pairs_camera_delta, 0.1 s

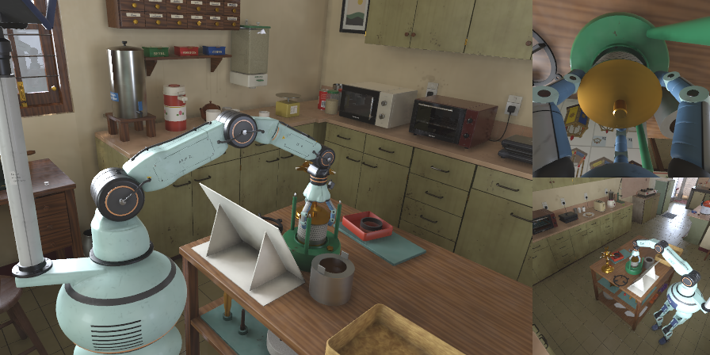R 176 156 1461, -5 93 37, 30 37 -88, 102, tips 0 -63 147, 50 28 147, -49 28 147. Base. Camera 846, 5 -92 -38

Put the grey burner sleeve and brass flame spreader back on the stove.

position x=-1 y=+6 z=+3 rotation rx=+0.1 ry=+0.0 rz=+0.1 grip=-15 thumb thumb_x=+0 thumb_y=+8 thumb_z=+1 index index_x=-10 index_y=-7 index_z=+0 middle middle_x=+10 middle_y=-6 middle_z=+0 | base forward=+0 left=+0 turn_left=+0.0
